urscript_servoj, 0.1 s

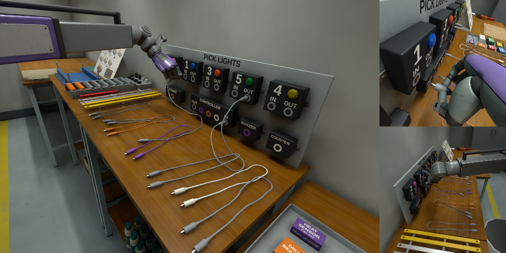R joints -23 90 252 -45 -86 126, 825 174 174, 45 -2 -89, -3 -100 0, 0, tips 18 37 104, 19 58 103, 7 32 69, -8 29 63, -17 31 56. Torso joints 693. Base. Camera 287 -509 390, 61 65 -46, 75 -66 6
servoj([-0.4030, 1.5765, 0.252, -0.7769, -1.4988, 2.1948])
rq_move(255)
set_thumb([0.018, 0.037, 0.104])
set_index([0.019, 0.058, 0.103])
set_middle([0.007, 0.032, 0.069])
set_ring([-0.008, 0.029, 0.063])
set_little([-0.017, 0.031, 0.056])
set_torso([0.693])
set_base([0.000, 0.000, 0.0000])

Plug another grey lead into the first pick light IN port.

servoj([-0.4028, 1.5752, 0.253, -0.7787, -1.4990, 2.1927])
set_thumb([0.020, 0.049, 0.096])
set_index([0.021, 0.048, 0.097])
set_middle([0.007, 0.032, 0.068])
set_ring([-0.009, 0.029, 0.062])
set_little([-0.017, 0.031, 0.055])
set_base([0.000, 0.000, -0.0001])
